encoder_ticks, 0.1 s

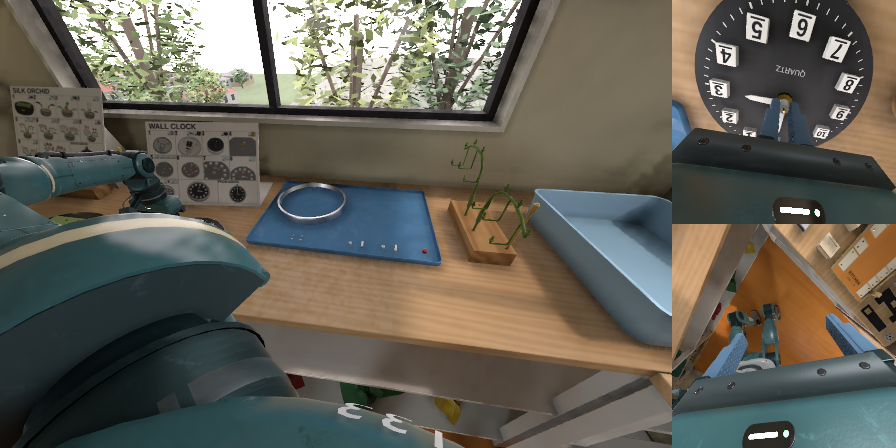R joints 153 58 -115 100 -53 114 -137, 349 -314 403, 0 0 -100, 0 -100 0, 110. L joints 72 116 -96 71 105 -71 166, 117 741 62, 1 1 -100, -55 83 0, 13. Torso joints 328. Base. Head 45 38. Camera 90 59 489, 56 56 -62, 71 -71 0
3784,2709,744,3183,1442,3345,484,110,2871,3369,952,2859,3248,1240,3934,13,328,0,0,2048,2560,2481

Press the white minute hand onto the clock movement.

3784,2708,744,3181,1443,3346,483,110,2864,3371,959,2867,3241,1236,3942,28,328,0,0,2048,2560,2481
